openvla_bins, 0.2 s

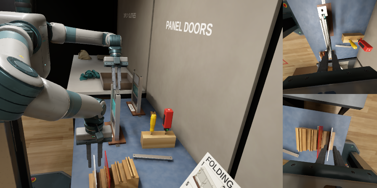R -190 282 791, -9 90 42, -96 3 -28, 26. L -134 -36 1063, 5 100 -7, 96 -3 28, 13. Base. Camera 676, 8 -93 -35

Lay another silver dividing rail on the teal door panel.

128 127 128 128 128 128 52 128 134 132 128 128 128 1 128 128 128
